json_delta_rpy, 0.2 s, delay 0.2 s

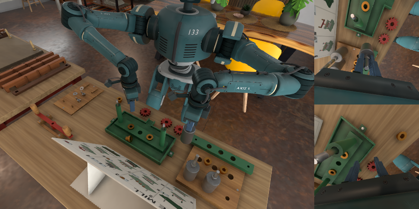R 372 -118 896, 1 0 -100, -75 -67 -1, 44. L 431 169 968, 1 -1 -100, -100 5 -1, 16. Base. Camera 846 181 1475, -66 -24 -72, -38 92 5

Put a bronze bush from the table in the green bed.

{"right": {"position": {"x": -18.7, "y": -24.1, "z": -5.9}, "rotation": {"roll": 0.1, "pitch": 0.0, "yaw": 4.2}}, "left": {"grip": 0.00}}
